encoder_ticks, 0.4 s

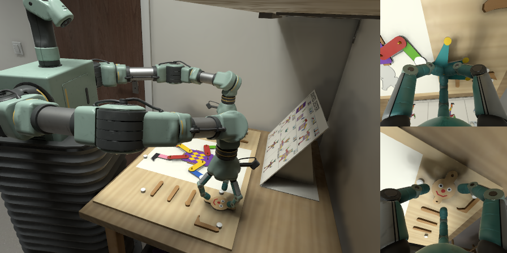R joints 100 24 -112 70 -101 91 -56, 608 -176 48, 0 1 -100, -33 -95 -1, 61, tips 0 -38 140, 33 19 140, -34 19 140. L joints 89 28 -87 60 124 -111 -15, 636 237 56, 1 0 -100, -13 99 0, 0, tips 0 9 132, 7 -4 132, -7 -4 132. Torso joints 320. Base. Camera 547 -733 547, -7 90 -44, 100 9 4
3187,2322,774,2844,893,3084,1414,61,0,-38,140,33,19,140,-34,19,140,3062,2363,1053,2729,3458,789,1882,0,0,9,132,7,-4,132,-7,-4,132,320,0,0,2048

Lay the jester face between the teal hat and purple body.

3185,2323,775,2846,892,3080,1418,61,0,-39,140,33,19,140,-33,19,141,3034,2229,1120,2683,3428,738,1448,0,0,4,128,-2,1,125,2,1,125,320,0,0,2048
